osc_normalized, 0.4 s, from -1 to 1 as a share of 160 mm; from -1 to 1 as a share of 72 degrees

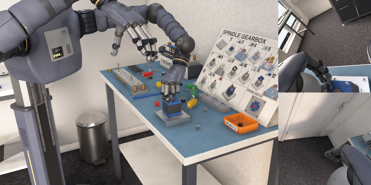R 559 -183 384, 0 0 -100, 100 0 0, 96, tips 15 -12 123, 21 106 124, 4 106 125, -13 107 122, -28 104 102. L 503 163 107, 0 1 -100, 12 99 0, 7, tips 15 -36 124, 23 -58 125, 6 -58 125, -10 -42 56, -22 -42 51. Base. Camera 939 -806 575, -47 80 -38, 87 49 -5

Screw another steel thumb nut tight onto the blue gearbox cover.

[0.000, 0.000, 0.000, 0.000, 0.000, 0.000, -1.00, 0.000, 0.000, 0.000, 0.000, 0.000, 0.000, 0.000, 0.000, 0.000, 0.000, 0.000, 0.000, 0.000, 0.000, 0.000, 0.001, -0.006, -0.002, -0.008, 0.001, -0.645, 1.00, -0.011, 0.002, -0.001, 0.000, 0.000, 0.000, 0.000, 0.000, 0.000, 0.003, -0.009, -0.009, 0.000, 0.000, 0.000, 0.000, 0.000, 0.000]
